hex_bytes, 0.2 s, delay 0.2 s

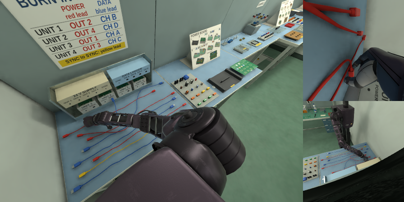R -405 654 299, -41 67 62, -83 0 -55, 12, tips 13 22 105, 13 57 105, 5 36 60, -8 34 54, -18 33 49. Base. Head -45 55. Camera 1525, 0 82 57, 100 0 0

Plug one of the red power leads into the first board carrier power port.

7E681481E800800800DC5800800800800800800800800800800800800800800800800800800800800
